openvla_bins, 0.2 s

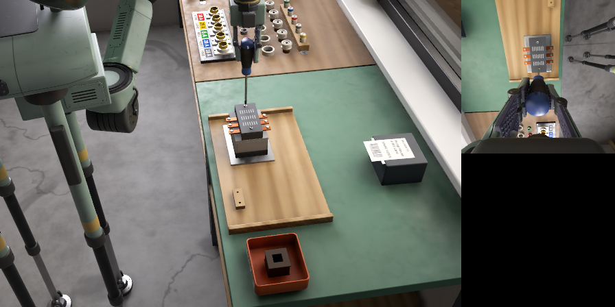R 42 -259 1333, 2 72 69, -100 7 -5, 31. Base. Camera 1012, -1 -72 -69

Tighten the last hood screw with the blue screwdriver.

128 128 128 128 127 127 46 128 128 128
